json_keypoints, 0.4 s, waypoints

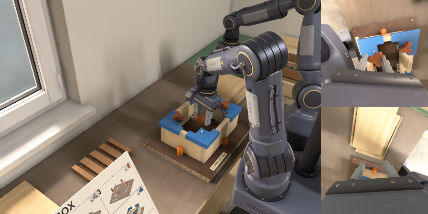R 442 -280 193, 0 0 -100, -91 -42 0, 59. L 344 92 180, 0 0 -100, 97 -25 0, 39. Base. Camera -67 907 908, 48 -64 -60, -80 -60 1
{"right": {"points": [441.9, -279.9, 313.0, 478.2, -262.9, 193.2, 406.1, -296.3, 192.9]}, "left": {"points": [343.7, 91.9, 300.2, 372.4, 84.7, 180.3, 315.6, 99.4, 180.2]}, "base": [0.0, 0.0, 0.000]}

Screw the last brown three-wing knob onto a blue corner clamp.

{"right": {"points": [442.3, -280.0, 312.9, 478.6, -263.0, 193.0, 406.5, -296.4, 192.7]}, "left": {"points": [336.0, 92.7, 288.0, 357.4, 87.2, 168.0, 314.0, 98.5, 168.1]}}
